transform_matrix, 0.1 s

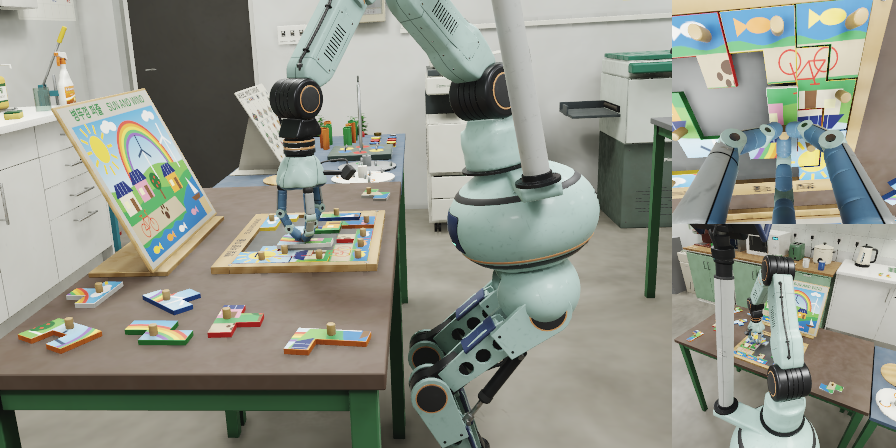R 337 337 44, 0 1 -100, 58 82 1, 6, tips 0 -11 146, 9 6 147, -10 6 147. Base. Camera 142 1630 402, 10 -96 -26, -99 -9 -6
matrix: -0.818 0.576 0.005 0.337 0.576 0.818 0.010 0.337 0.002 0.011 -1.000 0.044; gripper: 0.006; thumb: 0.000 -0.011 0.146; index: 0.009 0.006 0.147; middle: -0.010 0.006 0.147
base: 0.000 0.000 0.000

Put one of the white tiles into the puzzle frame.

matrix: -0.823 0.568 0.023 0.337 0.568 0.823 0.015 0.336 -0.010 0.026 -1.000 0.044; gripper: 0.004; thumb: 0.000 0.005 0.138; index: -0.012 -0.005 0.133; middle: 0.012 -0.006 0.133
